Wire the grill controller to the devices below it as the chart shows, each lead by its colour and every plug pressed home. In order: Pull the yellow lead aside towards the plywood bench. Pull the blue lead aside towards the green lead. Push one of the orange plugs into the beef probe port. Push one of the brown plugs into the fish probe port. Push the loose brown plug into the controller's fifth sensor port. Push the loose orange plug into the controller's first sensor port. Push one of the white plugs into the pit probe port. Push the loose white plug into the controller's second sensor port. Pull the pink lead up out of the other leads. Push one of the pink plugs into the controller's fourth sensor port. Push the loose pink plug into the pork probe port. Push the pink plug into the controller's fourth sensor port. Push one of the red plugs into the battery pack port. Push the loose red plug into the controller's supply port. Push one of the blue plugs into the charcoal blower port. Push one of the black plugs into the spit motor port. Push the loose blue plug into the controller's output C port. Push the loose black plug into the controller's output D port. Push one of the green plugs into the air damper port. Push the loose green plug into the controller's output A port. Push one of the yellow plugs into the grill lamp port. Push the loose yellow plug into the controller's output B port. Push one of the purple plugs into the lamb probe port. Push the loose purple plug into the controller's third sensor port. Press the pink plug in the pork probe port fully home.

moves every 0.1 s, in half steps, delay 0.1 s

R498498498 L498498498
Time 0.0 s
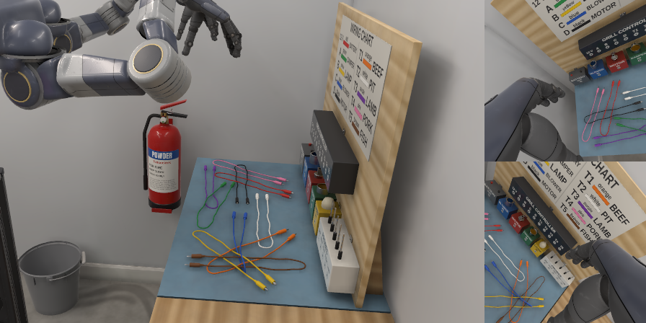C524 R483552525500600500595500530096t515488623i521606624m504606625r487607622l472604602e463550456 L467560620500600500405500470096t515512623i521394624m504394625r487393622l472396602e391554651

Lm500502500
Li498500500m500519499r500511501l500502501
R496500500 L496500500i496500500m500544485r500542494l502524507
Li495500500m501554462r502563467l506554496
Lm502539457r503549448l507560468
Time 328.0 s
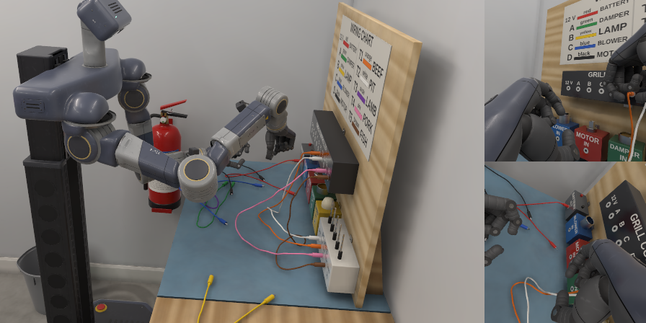C524 R532639568498600497543503590010t518529606i518565607m506544574r490540566l479539560e480623493 L513648586593537494469568434011t518472606i518434608m506456575r490460566l479461560e423686631

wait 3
L498500502 B500504500
B500517500
B500533500
B500544501
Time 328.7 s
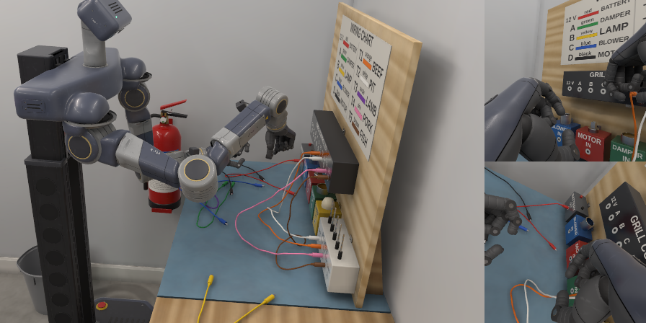C524 R532639571498600498543503590010t518529606i518565607m506544574r490540566l479539560e480623496 L513648589593537495469569434011t518472606i518434608m506456575r490460566l479461560e423686634

B500547502
B500542501
B500530500
hold
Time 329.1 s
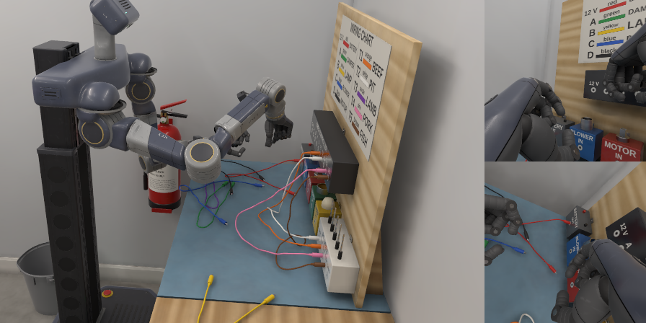C524 R533639595498600496542504591010t518529606i518565607m506544574r490540566l479539560e481622516 L514648612593537494469568433011t518472606i518434608m506456575r490460566l479461560e423686653

hold
hold
L498498498
hold
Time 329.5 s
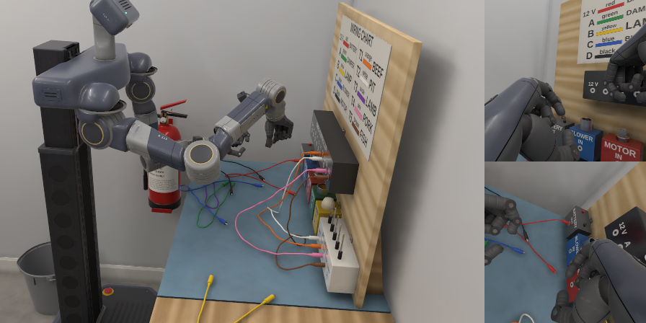C524 R533639592498600497542503591010t518529606i518565607m506544574r490540566l479539560e481623518 L514648610593537495469568434011t518472606i518434608m506456575r490460566l479461560e424686656

hold
hold
hold
hold
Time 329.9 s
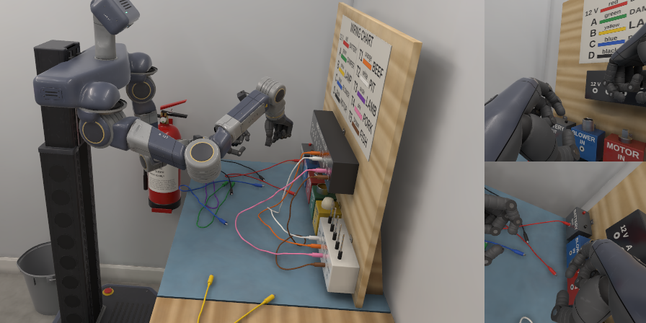C524 R533639594498600497542504591010t518529606i518565607m506544574r490540566l479539560e481622519 L514648612593537495469568433011t518472606i518434608m506456575r490460566l479461560e423686656

R495516512500502500500 L502494524500498500500
R495538530500506500500 L509488555500494498500
R496558542502508498500 L513484582500492496500
R500570548502512498500 L517480598500490496500
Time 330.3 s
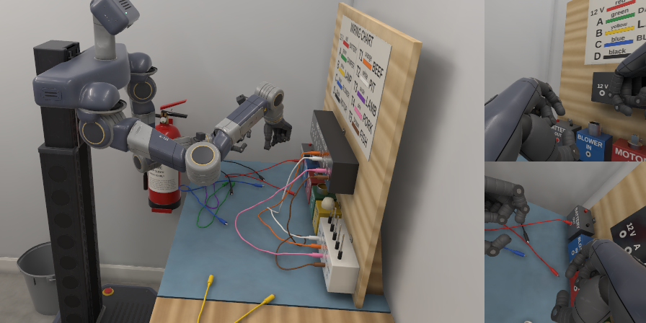C524 R533647599499600498546503589010t518529606i518565607m506544574r490540566l479539560e481627521 L516646622593536498472569433011t518472606i518434608m506456575r490460566l479461560e413687653

R509582551502514498500 L516478604498488496500
R521588550502516498500e501532534 L517478600500490496500
R538590546502516498500e500526538 L514482584500492498500
R551584537502518498500 L510486565500492498500
